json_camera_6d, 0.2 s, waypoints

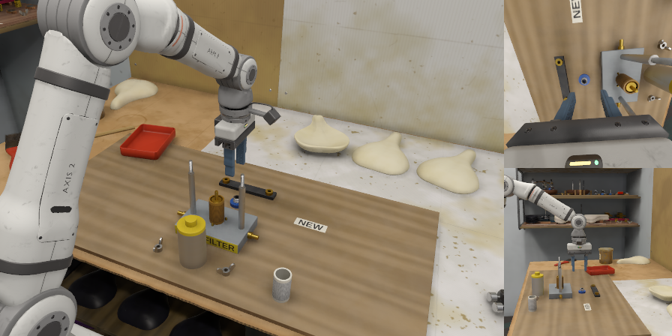R -38 -7 990, -3 84 54, -40 48 -78, 47. Base. Camera 657, 3 -84 -54
{"arm": {"position": [-0.038, -0.007, 0.990], "rotation": [0.917, 0.234, -0.323, -0.398, 0.485, -0.779], "gripper": 0.047}, "base": [0.000, 0.000, 0.000]}

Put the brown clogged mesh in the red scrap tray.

{"arm": {"position": [-0.057, 0.003, 0.944], "rotation": [0.917, 0.235, -0.323, -0.398, 0.485, -0.779], "gripper": 0.050}, "base": [0.000, 0.000, 0.000]}
